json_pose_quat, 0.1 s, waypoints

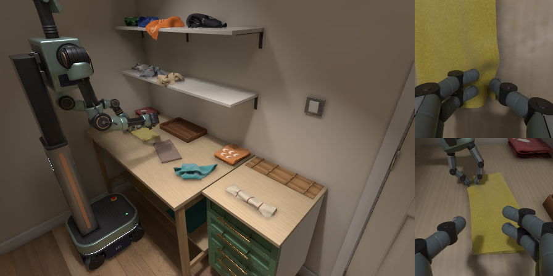R 420 -100 121, 11 84 -53, 99 -9 6, 44, tips 0 -31 146, 12 30 147, -12 30 147. L 409 116 24, 25 -30 -92, -96 4 -28, 12, tips 0 15 146, 12 -14 147, -12 -14 147. Base. Camera -255 -1495 816, 60 65 -48, 72 -69 -3
{"right": {"position": [0.420, -0.100, 0.121], "rotation": [0.306, -0.636, -0.600, -0.377], "gripper": 0.044, "thumb": [0.000, -0.031, 0.146], "index": [0.012, 0.030, 0.147], "middle": [-0.012, 0.030, 0.147]}, "left": {"position": [0.409, 0.116, 0.024], "rotation": [0.009, 0.661, -0.722, 0.202], "gripper": 0.012, "thumb": [0.000, 0.015, 0.146], "index": [0.012, -0.014, 0.147], "middle": [-0.012, -0.014, 0.147]}, "base": [0.000, 0.000, 0.000]}

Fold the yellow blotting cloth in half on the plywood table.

{"right": {"position": [0.420, -0.100, 0.122], "rotation": [0.303, -0.637, -0.603, -0.372], "gripper": 0.043}, "left": {"position": [0.405, 0.116, 0.025], "rotation": [0.028, 0.667, -0.721, 0.186], "gripper": 0.025, "thumb": [0.000, 0.021, 0.146], "index": [0.012, -0.021, 0.147], "middle": [-0.012, -0.021, 0.147]}}
